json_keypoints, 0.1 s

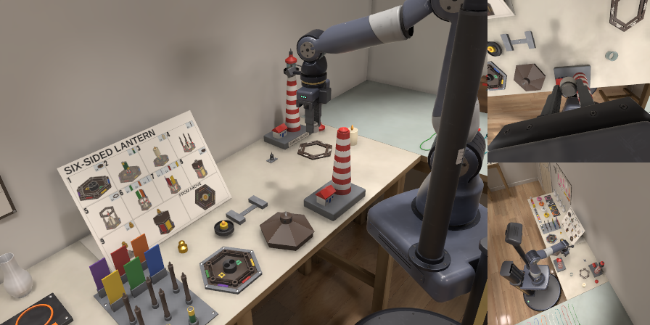R 344 234 240, 0 0 -100, 59 -81 0, 32. Base. Camera -595 733 772, 82 -25 -52, -34 -94 -8
{"arm": {"points": [344.1, 233.5, 359.9, 328.6, 255.0, 240.0, 358.9, 212.9, 239.8]}, "base": [0.0, 0.0, 0.000]}

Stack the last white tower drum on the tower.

{"arm": {"points": [320.3, 202.1, 391.5, 307.2, 219.3, 271.6, 332.0, 184.9, 271.5]}, "base": [0.0, -0.1, 0.000]}
